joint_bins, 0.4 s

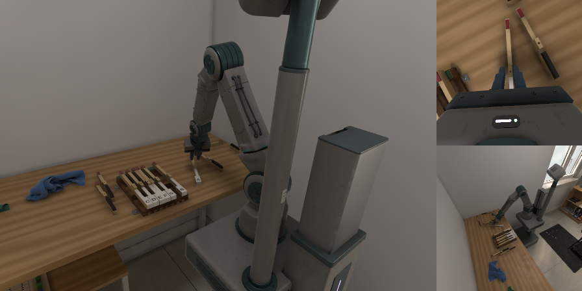R joints -15 26 -23 126 -6 2 27, 558 -80 75, 45 -21 -87, -42 -91 0, 18. Torso joints 449. Base. Camera -376 561 649, 70 -58 -41, -62 -78 5

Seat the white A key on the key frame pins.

130 143 131 131 131 110 131 66 128 128 128 128
